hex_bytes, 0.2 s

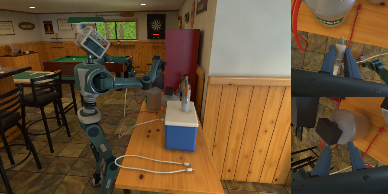R 96 397 1620, 2 77 64, 43 57 -70, 33. L -101 504 1751, 35 93 -5, -13 -1 -99, 18. Base. Camera 1605, 0 36 93, 100 1 0

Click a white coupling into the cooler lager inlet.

800800800800800800B39800800800800800800FF287F9137EC
